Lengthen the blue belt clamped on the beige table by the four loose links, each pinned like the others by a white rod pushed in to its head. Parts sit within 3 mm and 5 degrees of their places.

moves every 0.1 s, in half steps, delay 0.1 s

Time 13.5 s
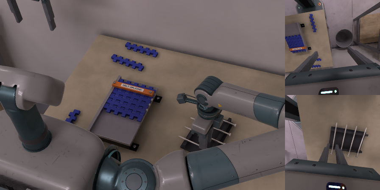C550 R532790436499600500553500585025e588697376 L391729530500600500408500539128e323652480

hold
hold
R500514500
R499530503
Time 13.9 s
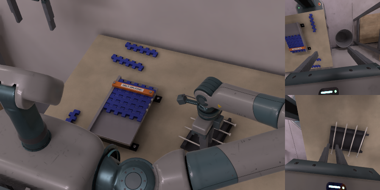C550 R533790436500600500553500585025e588697376 L391729530500600500408500539128e323652480

R499538503
R498534501e500526515
R499522498e503526503
R498514496e503524501
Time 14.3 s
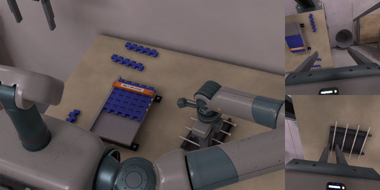C550 R532797436500600500553500585025e588701378 L391729530500600500408500539128e323652480

R499506498e501518502
hold
hold
R499498498500502500476
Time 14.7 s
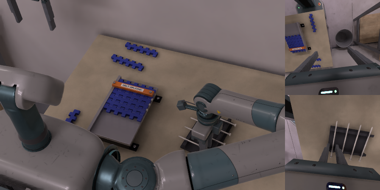C550 R532798436500600500553500585025e588703378 L391729530500600500408500539128e323652480

hold
hold
hold
hold
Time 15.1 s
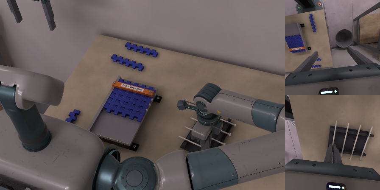C550 R532798436500600500554500584004e588703378 L391729530500600500408500539128e323652480

hold
R496476502500498500500
R487458510500496500500
R456456541500490500500
R421474577500482500500e461464632
R393492604500478500500
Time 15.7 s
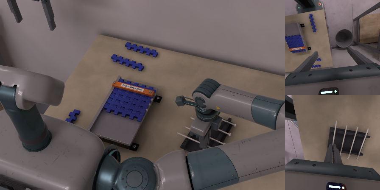C550 R529792440500600500551500586004e586699387 L391729530500600500408500539128e323652480

R383502610500476500500
R396504585501482502500
R419502556
R454500525503496501500
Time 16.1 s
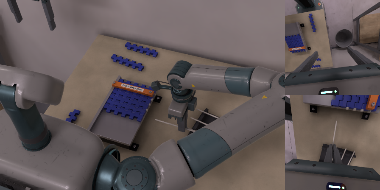C550 R511793458501600499539501592004e575697413 L391730531500600500408500539128e323652480

R480498508
hold
hold
hold
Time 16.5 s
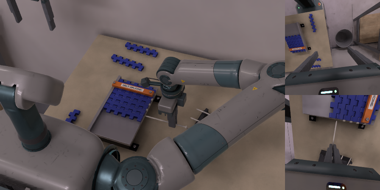C550 R506792460500600500538500592004e574697416 L391729530500600500408500539128e323652480

R497500499
R494500500
R490500502
R490498502e492494512
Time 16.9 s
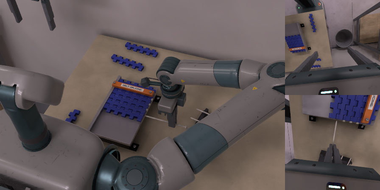C550 R506793460500600500539500592004e573697417 L391729530500600500408500539128e323652480

R488498503
R490498502
hold
hold
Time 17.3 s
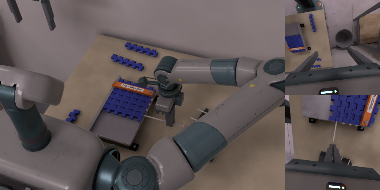C550 R504793461500600500538500592004e572696419 L391729530500600500408500539128e323652480

R499498498
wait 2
R492498501
R484498504
R479500506
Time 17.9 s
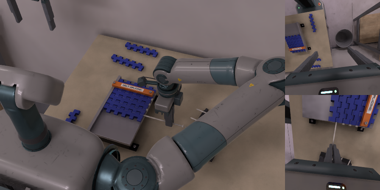C550 R503793461500600500539500592004e571696420 L391729530500600500408500539128e323652480

R477500507
R475498508
R471498509
R466498512
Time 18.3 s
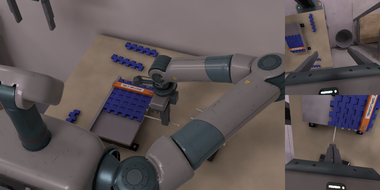C550 R499793463500600500539500592004e568696424 L391729530500600500408500539128e323652480

R458498515
R453498517
R453498517e462500544
R457500515e466494538
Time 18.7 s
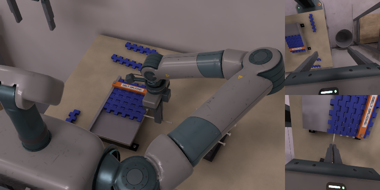C550 R492793466501600500538500592004e563697431 L391729530500600500408500539128e323652480

R462498513e470496532
R473498507
R484498504500500500520
hold
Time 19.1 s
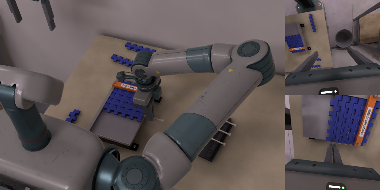C550 R486793469501600500539500592004e558696436 L391730530500600500408500539128e323652480

hold
hold
R505498496
R518498491
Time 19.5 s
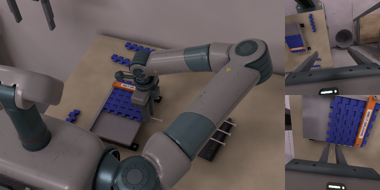C550 R486793469501600499539500592024e558696436 L391729530500600500408500539128e323652480

R536498483
R566496471
R586494461
R584494462501500502500e563500421
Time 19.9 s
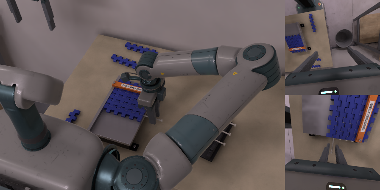C550 R495792465500600500539500592024e565696428 L391730530500600500408500539128e323652480

R567496468e547498436
R538498482
R516498491
hold
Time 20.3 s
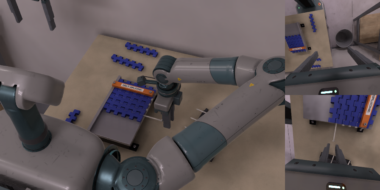C550 R503792461499600500538500592024e572696419 L391729530500600500408500539128e323652480

R499498498499500498476
hold
hold
hold
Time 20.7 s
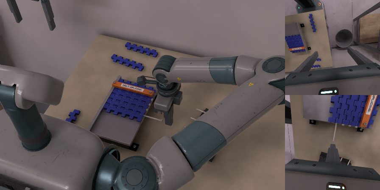C550 R503792461500600500538500592000e571696419 L391729530500600500408500539128e323652480

R497500499
R486500503
R473498509
R458498515
R449498518
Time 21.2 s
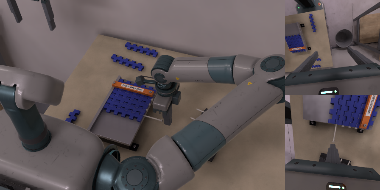C550 R501792462500600500539500592000e569696423 L391729530500600500408500539128e323652480

R442498521
R440498522
R442498521
R447498519e460498544
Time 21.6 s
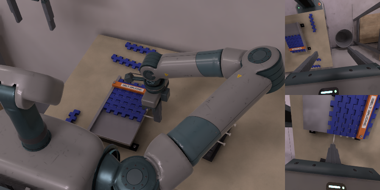C550 R491792466500600499538500592000e561696432 L391729530500600500408500539128e323652480

R462500513e468498532
R475500508
R488500503
hold
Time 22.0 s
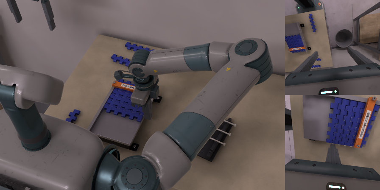C550 R485792469501600499539500592000e557695437 L391730530500600500408500539128e323652480

hold
hold
hold
R512490493
R524478490
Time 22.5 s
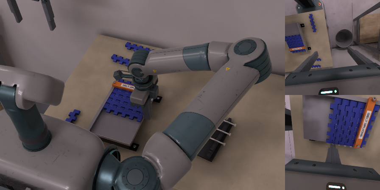C550 R485792469501600499539500592000e557695437 L391729530500600500408500539128e323652480

R524450501
R509430527501502502540
R483436574500504500540
R464460618500506500540e436484556
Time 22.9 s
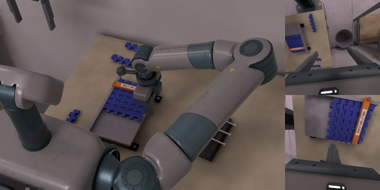C550 R487784471500600500539500592025e558690434 L391729530500600500408500539128e322652480

R450484648500506500519
R447496657500506500500
R447498657502506499500
R448498655502506499500
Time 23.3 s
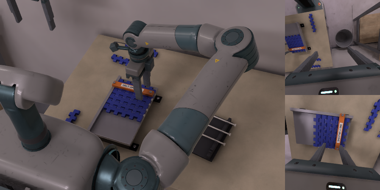C550 R480781496500600498542502591058e543692448 L391730531500600500408500539128e323652480

R448498655504506498500
R448500655504506500500
R453502644504506500500
R458500631504506500500
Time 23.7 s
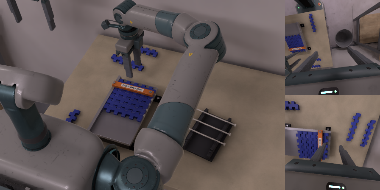C550 R471780523500600498546502589058e522699461 L391729530500600500408500539128e323652480

R464506614504506498500
R471520594
R475536577504504498500
R480546562
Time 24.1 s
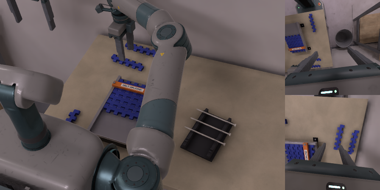C550 R464782543499600498548502588058e500707468 L391729530500600500408500539128e323652480

R488554539
R497558519
R503544503
hold
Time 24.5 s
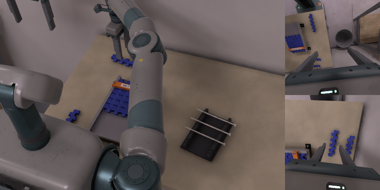C550 R462792550500600499549501587058e489715469 L391730530500600500408500539128e323652480

R502504495
hold
hold
R500518496
